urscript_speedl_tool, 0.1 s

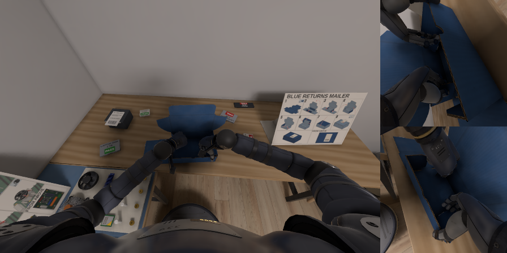R 87 609 294, 12 98 -17, -54 21 82, 67, tips 15 6 125, 21 87 125, 4 87 126, -13 86 122, -27 88 110. L -75 625 377, -33 76 56, -90 -8 -42, 0, tips 17 -42 124, 22 -55 126, 7 -52 125, -12 -48 120, -28 -50 110. Base. Head -1 52. Camera 665, 0 79 61, 100 0 0

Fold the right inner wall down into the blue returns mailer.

speedl(in_tool([-0.023, 0.002, 0.026, 0.12, -0.02, 0.07]), a=5) # right
rq_move(81) # right
set_thumb([0.000, 0.000, 0.000]) # right
set_index([0.000, 0.000, 0.000]) # right
set_middle([0.000, 0.000, 0.000]) # right
set_ring([0.000, 0.000, 0.000]) # right
set_little([0.000, 0.000, 0.000]) # right
speedl(in_tool([0.000, 0.000, 0.000, 0.00, 0.00, 0.00]), a=5) # left
rq_move(255) # left
set_thumb([0.000, 0.000, 0.000]) # left
set_index([0.000, 0.000, 0.000]) # left
set_middle([0.000, 0.000, 0.000]) # left
set_ring([0.000, 0.000, 0.000]) # left
set_little([0.000, 0.000, 0.000]) # left
set_base([0.000, 0.000, 0.00])
set_head([0.00, 0.00])
